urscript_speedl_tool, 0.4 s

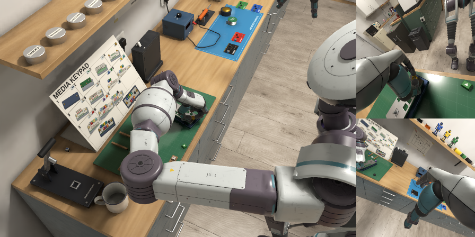R 485 692 1161, 0 100 0, -86 0 51, 119, tips 21 -14 152, 30 130 154, 6 130 155. L 73 1058 889, 0 100 1, -96 0 -26, 3, tips 25 -41 133, 27 -74 135, 9 -55 79. Camera 1097, 1 77 64, 100 -1 0

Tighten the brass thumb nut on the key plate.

speedl(in_tool([0.000, 0.000, 0.000, 0.00, 0.00, 0.00]), a=5) # right
rq_move(0) # right
set_thumb([0.000, 0.000, 0.000]) # right
set_index([0.000, 0.000, 0.000]) # right
set_middle([0.000, 0.000, 0.000]) # right
speedl(in_tool([0.005, -0.005, 0.000, 0.00, 0.01, 1.51]), a=5) # left
rq_move(255) # left
set_thumb([0.000, 0.000, 0.000]) # left
set_index([0.000, 0.000, 0.000]) # left
set_middle([0.000, 0.000, 0.000]) # left
